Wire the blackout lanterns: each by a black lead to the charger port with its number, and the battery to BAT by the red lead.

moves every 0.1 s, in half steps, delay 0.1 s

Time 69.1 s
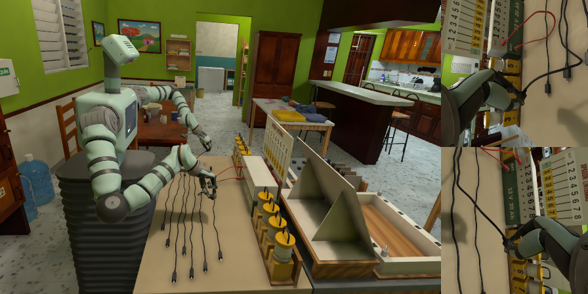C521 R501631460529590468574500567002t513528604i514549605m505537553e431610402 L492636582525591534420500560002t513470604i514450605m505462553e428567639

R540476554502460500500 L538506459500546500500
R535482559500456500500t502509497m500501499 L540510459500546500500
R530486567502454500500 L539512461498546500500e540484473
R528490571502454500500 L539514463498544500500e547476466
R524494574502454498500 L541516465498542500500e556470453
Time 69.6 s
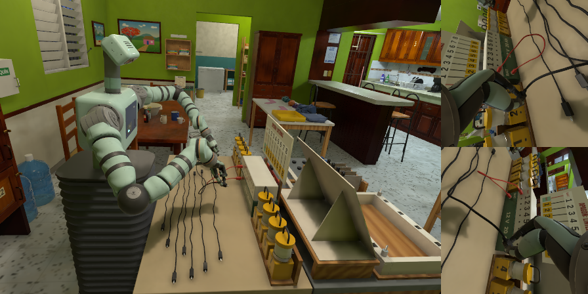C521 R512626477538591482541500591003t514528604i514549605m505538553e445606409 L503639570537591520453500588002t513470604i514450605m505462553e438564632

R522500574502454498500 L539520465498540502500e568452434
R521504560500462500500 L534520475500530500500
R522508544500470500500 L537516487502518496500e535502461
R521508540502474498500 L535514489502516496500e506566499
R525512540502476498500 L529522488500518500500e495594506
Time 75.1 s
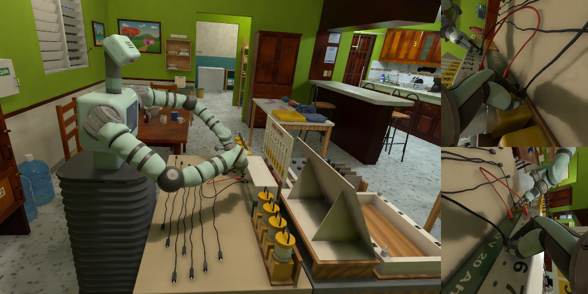C521 R537638501543590504491500600001t514530604i513550605m505538552e462605436 L531657562542591504491500600001t514470604i513450605m505462552e457574608

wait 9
Rt500521491i505476488
hold
hold
R496498500t500513495i503485494 L496496498t500487495i503515494
Rt500502499i501497499 Lt500498499i501503499
R496496500t500499500i500501500 Lt500501500i500499500
Rt500499500i499501500 L498496498t500501500i499498500
Rt500499500i499502500 Lt500501500i499498500
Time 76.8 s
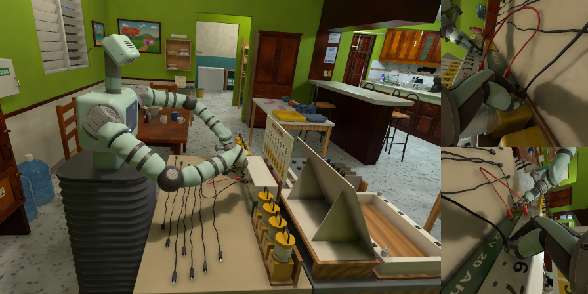C521 R536638501543590504491500600004t514528604i513551606m505538552e462605436 L531657562542591504491500600004t513472604i513449605m505462552e457575608

R496494500t500498500i500502500 L496494500t500501500i500497500e498508502
R490486497t500494500i500506500m500499502 L490484499t500505500i500495500m500501502e493500511
R484478497500502500500i500504500m500500504 L484476499500498500500t499506500i500496500m500500504e493488515
R486482497m500499507 L486480499t499504500m500501507
Rt500498500m500499504 Lm500501507
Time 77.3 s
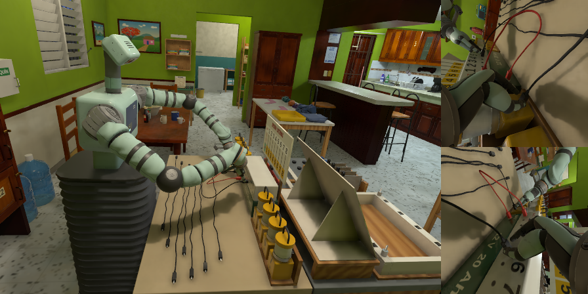C521 R535635501543590504492500600011t513523604i513556606m505538555e462605434 L529654562542591504490500600011t513477605i513444605m506463555e456573611

Rt499500500m500500502
Rm500499503
Lm500500502
Rm500499503
Rm500500502 Lm500499501e498512502
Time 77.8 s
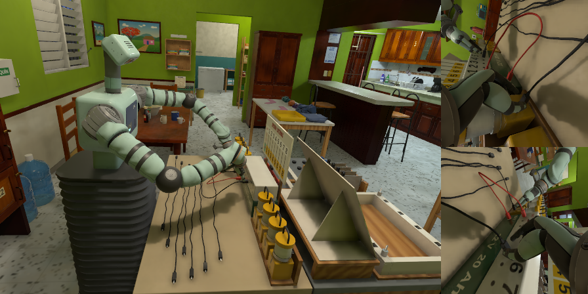C521 R534635501542590504492500600011t513522604i513557606m505536560e462604434 L529654562542591504490500600012t513478605i513443605m506464561e456573611

L496496498e491528507
Rm500501501 Le485540511
Rm500501501 Le483546511
Le481554508
Le479558506
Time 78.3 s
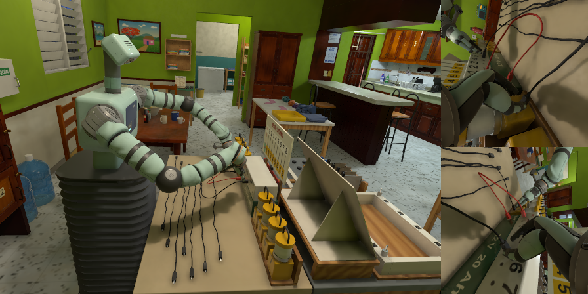C521 R534635501542590504492500600012t513522604i513557606m505536562e462604434 L529654562542591504490500600012t513478605i513443605m506463562e452582614

Le478560500
Le478564494
L498496498e479566486
Le478568478
Le478566470
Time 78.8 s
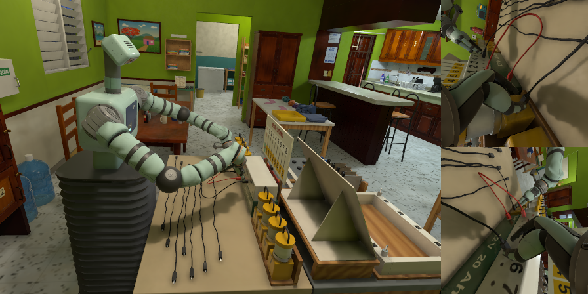C521 R534635501542590504492500600012t513522604i513557606m505537562e462604434 L529653562542591504490500600012t513478605i513443605m506463562e445599613

L498498500e486546477
Le497518488
hold
hold
hold
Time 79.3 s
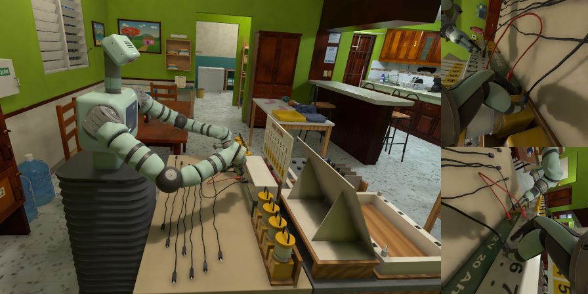C521 R534635501542590504492500600012t513522604i513557606m505537562e462605434 L529654562542591504490500600012t513478605i513443605m506463562e443605610

R490484499i500498499 L488482499t500499500i500501500
R478470494500504500500t501506499i501492498m500500499 L478468502500496500500t501493498i501507498
R461456485500516500500t500502500i500498500m499500500 L461452513500484500500t500498500i500502500
R450448472500528500500t501507499i501494499m500500499 L446440523500472500500t501492498i501507498
R451454458500542500500t501514496i502487496m500500497e474498448 L446446540500460500500t501486496i502512496m500500497
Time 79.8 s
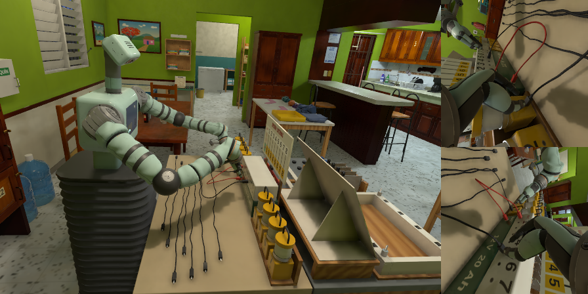C521 R527627497543590498504500600006t513526604i513552605m505537562e459603426 L521644565542590510479500598006t513474604i513447605m506463562e437602621

R460468448500552500500t499498500i499502500m500500501e472502453 L453460554500450500500t499502501i499498501m499500500
R471482443500554502500t499495501e473502460 L463474561498448500500t499506502m500500501
R481490440500554502500m500500502e477502468 L470484566498446500500
R487496441500556500500e478504474 L474486568500446500500m500500501
R487498441500556500500e480506480 L476486568500446500500t500502500
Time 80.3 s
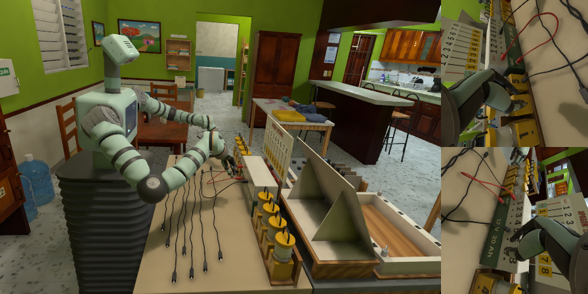C521 R520622481536590478552500585008t512525604i513553605m505537563e452604415 L511638582533590527435501576008t513475605i513446606m505463562e424599632

R483502440500554500500 L474484568500446500500
R483504440500554500500 L472480568502446500500
R481504440500556500500 L470478568502446502500
R479508440498556502500 L468476568500446502500
R477514440498556502500 L466476567500446500500
